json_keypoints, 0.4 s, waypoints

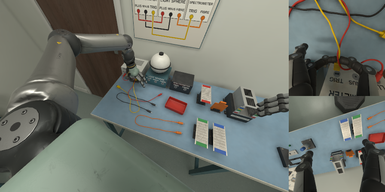R 496 -260 1170, 0 0 -100, 0 100 0, 126, tips 0 -75 145, 23 74 147, 0 74 147, -23 74 147. L 582 427 899, 6 -11 -99, -19 97 -12, 2, tips 0 14 129, 23 -80 144, 0 -5 131, -23 -81 144. Base. Head 33 51. Camera 119 42 1476, 52 34 -78, 55 -84 0
{"right": {"points": [496.0, -259.7, 1290.0, 495.8, -332.9, 1170.0, 495.8, -186.8, 1170.0], "thumb": [0.0, -75.3, 145.1], "index": [23.0, 73.6, 146.7], "middle": [0.0, 73.6, 146.7], "ring": [-23.0, 73.6, 146.7]}, "left": {"points": [574.7, 441.0, 1018.0, 579.7, 437.9, 897.7, 583.7, 416.9, 900.3], "thumb": [0.0, 14.3, 128.8], "index": [23.0, -80.5, 143.6], "middle": [0.0, -5.0, 131.0], "ring": [-23.0, -80.6, 143.9]}, "base": [0.0, 0.0, 0.000], "head": [0.577, 0.893]}

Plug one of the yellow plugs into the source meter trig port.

{"right": {"points": [496.0, -259.6, 1290.0, 495.7, -332.7, 1170.0, 495.8, -186.6, 1170.0]}, "left": {"points": [586.8, 439.0, 1015.0, 594.5, 442.4, 894.9, 598.3, 422.5, 896.3], "thumb": [0.0, 10.1, 126.7], "index": [23.0, -81.1, 143.1], "middle": [0.0, 1.4, 126.9], "ring": [-23.0, -80.3, 144.1]}}
